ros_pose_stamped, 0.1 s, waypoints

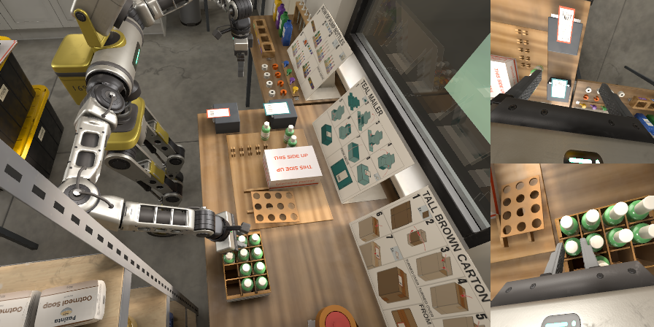R 425 -530 100, 50 3 -87, 7 -100 0, 31. L 455 97 294, 0 0 -100, 0 100 0, 110. Base. Camera 388 -794 948, 7 54 -84, 100 -7 4
right_pose: {position: {x: 0.4246, y: -0.5299, z: 0.0996}, orientation: {x: -0.966, y: -0.034, z: -0.257, w: 0.009}}
right_gripper: {position: 0.0307}
left_pose: {position: {x: 0.4554, y: 0.0966, z: 0.2937}, orientation: {x: -0.001, y: 1.000, z: 0.000, w: 0.000}}
left_gripper: {position: 0.1100}
base: {forward: 0.0000, left: 0.0000, turn_left: 0.000}

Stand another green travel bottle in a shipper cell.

right_pose: {position: {x: 0.4246, y: -0.5299, z: 0.1056}, orientation: {x: -0.966, y: -0.027, z: -0.258, w: 0.008}}
right_gripper: {position: 0.0286}
left_pose: {position: {x: 0.4546, y: 0.0967, z: 0.2937}, orientation: {x: -0.001, y: 1.000, z: 0.000, w: 0.000}}
